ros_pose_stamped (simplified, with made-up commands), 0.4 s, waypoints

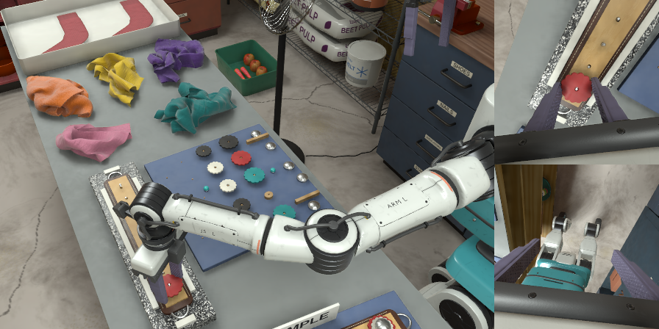R 425 -85 280, -29 12 -95, -2 -99 -12, 128. L 305 754 51, 0 0 -100, 55 -84 0, 53. Base. Camera -212 910 923, 59 -40 -71, -56 -83 0
right_pose: {position: {x: 0.4249, y: -0.0850, z: 0.2799}, orientation: {x: -0.987, y: 0.000, z: 0.148, w: 0.061}}
right_gripper: {position: 0.1280}
left_pose: {position: {x: 0.3054, y: 0.7536, z: 0.0510}, orientation: {x: -0.958, y: -0.285, z: 0.001, w: 0.001}}
left_gripper: {position: 0.0527}
base: {forward: 0.0000, left: 0.0000, turn_left: 0.000}

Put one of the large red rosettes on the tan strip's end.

right_pose: {position: {x: 0.4250, y: -0.0848, z: 0.2800}, orientation: {x: -0.987, y: 0.000, z: 0.148, w: 0.061}}
left_pose: {position: {x: 0.3054, y: 0.7536, z: 0.0500}, orientation: {x: -0.958, y: -0.286, z: 0.000, w: 0.001}}
left_gripper: {position: 0.0647}
